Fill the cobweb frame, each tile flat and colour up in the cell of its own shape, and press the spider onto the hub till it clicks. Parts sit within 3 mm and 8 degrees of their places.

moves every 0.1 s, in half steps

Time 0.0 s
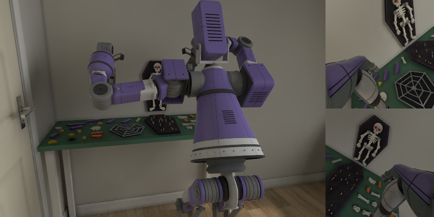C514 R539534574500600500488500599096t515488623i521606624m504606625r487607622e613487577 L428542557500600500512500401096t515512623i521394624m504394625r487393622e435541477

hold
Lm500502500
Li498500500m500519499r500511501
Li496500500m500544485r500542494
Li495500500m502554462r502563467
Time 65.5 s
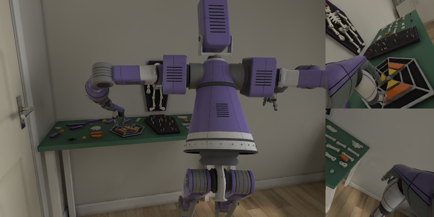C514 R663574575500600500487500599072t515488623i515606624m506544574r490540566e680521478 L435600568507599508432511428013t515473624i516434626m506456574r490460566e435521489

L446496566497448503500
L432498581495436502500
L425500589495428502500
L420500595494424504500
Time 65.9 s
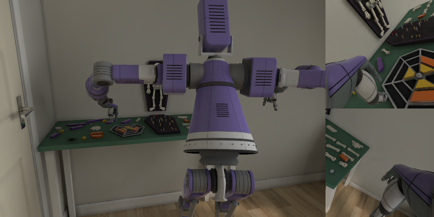C514 R663574575500600500487500599072t515488623i515606624m506544574r490540566e680521478 L420600585503600506471507405016t515475624i516432626m506456574r490460566e433520499

L420500595494424504500
L419502597495424502500
L422504594497426501500
L429508584497434501500
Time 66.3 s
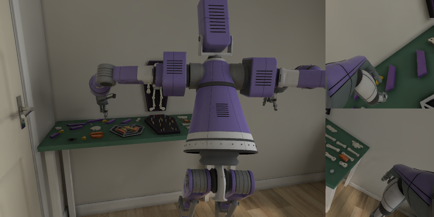C514 R663574575500600500487500599072t515488623i515606624m506544574r490540566e680521478 L403600604501600502525502403016t515475624i516432626m506456574r490460566e433524516

L441510568497446503500
L461510542497464503500
L479510521499482502500
hold
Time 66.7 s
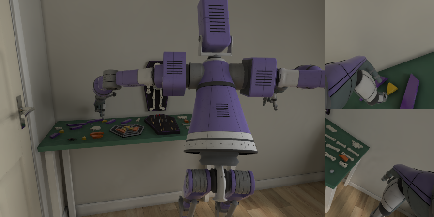C514 R663574575500600500487500599072t515488623i515606624m506544574r490540566e680521478 L394602614501600500551500414016t515475624i516432626m506456574r490460566e435530529

L497502501501498503500
hold
hold
L510506507e501496507
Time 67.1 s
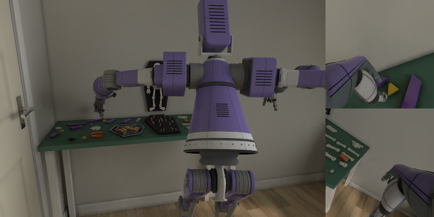C514 R663574575500600500487500599072t515488623i515606624m506544574r490540566e680521478 L394603614500600501552500414016t515475624i516432626m506456574r490460566e435531529

L519514511
L519522511
L512528508498500499500
L505526504
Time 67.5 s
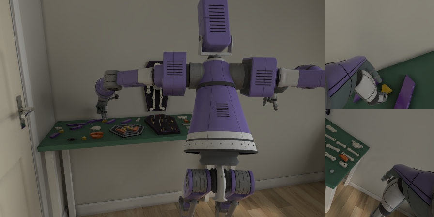C514 R663574575500600500487500599072t515488623i515606624m506544574r490540566e680521478 L397607616500600500551500414016t515475624i516432626m506456574r490460566e436531531

L502522501t500497500i500504500
L500514500t500495500i500506500
Lt500495500i500506500
L500502500t499500500i500503499
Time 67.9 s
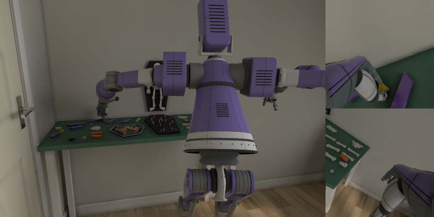C514 R663574575500600500487500599072t515488623i515606624m506544574r490540566e680521478 L398610617500600500551500414011t515472624i515436626m506456574r490460566e437533532

Lt501495499i501507498m500500499r500500499
Lt501489497i501512496m500500497r500500497
L500500500t502485496i502514496
L500492500m500500497r500500497
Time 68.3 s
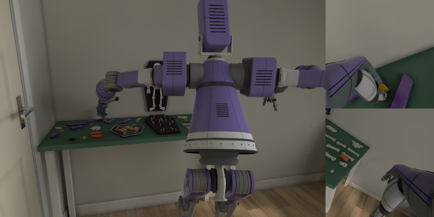C514 R663574575500600500487500599072t515488623i515606624m506544574r490540566e680521478 L398610617500600500551500414010t515472624i515438625m506456572r490460564e437533532

L500482500t501485496i502514496m500500497r500500497
L500468500m500500497r500500497
L500464500i502514495m500500497r500500497
L500474500
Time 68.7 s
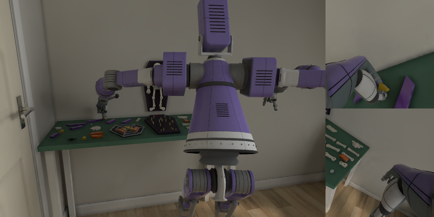C514 R663574575500600500487500599072t515488623i515606624m506544574r490540566e680521478 L398605617500600500552500414010t515472624i515438626m506456569r490460560e436531530

Lm500500497r500499497
hold
Lm500500497
L501498498m500500497r500499499
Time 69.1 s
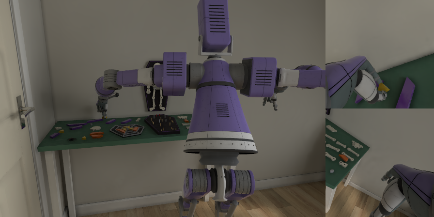C514 R663574575500600500487500599072t515488623i515606624m506544574r490540566e680521478 L398603617500600500551500414010t515472624i515438625m506456565r490459557e436530530

L509488491
L518480480
L543480454500502500500m500499499r499499499
L568486428
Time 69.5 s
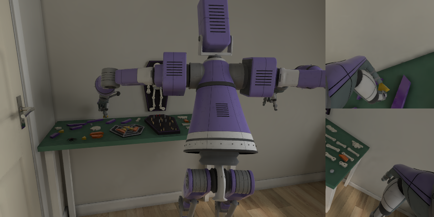C514 R663574575500600500487500599072t515488623i515606624m506544574r490540566e680521478 L402600612500600500551500414010t515472624i515438625m506456563r490458556e434527523

L586494407500502500500
L596500399
L600502396501502498500e502464409
L600502396e508472409
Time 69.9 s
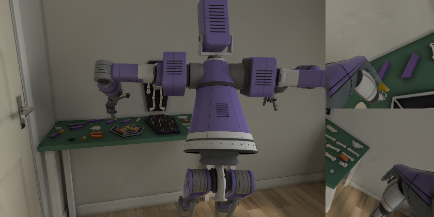C514 R663574575500600500487500599072t515488623i515606624m506544574r490540566e680521478 L422599592499600501550501413010t515472624i515438625m507455562r489457556e432518502

L596504399499502497500
L596508399498502499500
L588512408498502499500
L570516428
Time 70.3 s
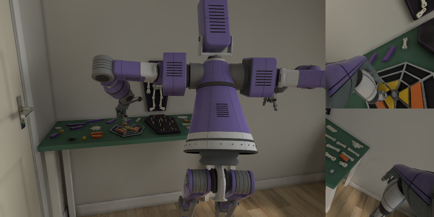C514 R663574575500600500487500599072t515488623i515606624m506544574r490540566e680521478 L441600571499600501549502413010t515472624i515438625m507455562r489457556e436513487

L545516454499502497500
L521514477
L506508492
hold
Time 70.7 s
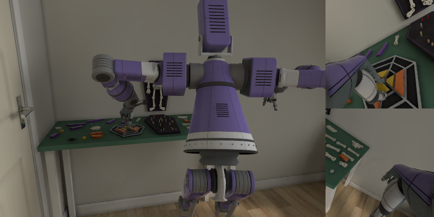C514 R663574575500600500487500599072t515488623i515606624m506544574r490540566e680521478 L448603565500600501548501412010t515472624i515438625m507455562r489457556e437513484

hold
L502510501
L502520501498502499500
L500522500
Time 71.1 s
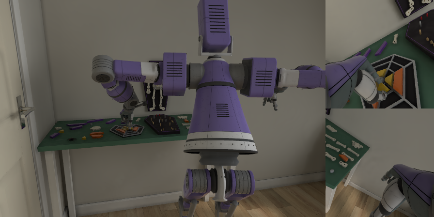C514 R663574575500600500487500599072t515488623i515606624m506544574r490540566e680521478 L448606565500600500548500412010t515472624i515438625m507455562r489457556e436514485

L500520500t501488497i502510497
Lt500496499i500503499
L500504500t500501500i500499500
Lt500501500
